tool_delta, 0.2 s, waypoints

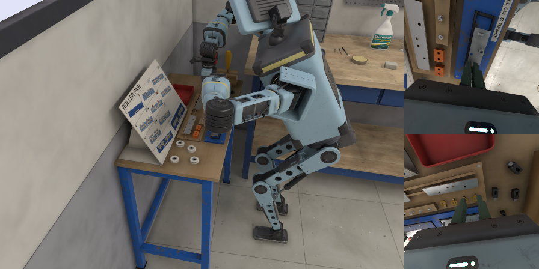R 36 879 1540, 0 100 -1, 21 1 98, 24. L 72 893 1250, 0 100 -1, 98 -1 -21, 5. Base. Camera 951, 1 61 79, 100 -1 0

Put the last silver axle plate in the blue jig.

R500500500500500500500 L517501511500501500495
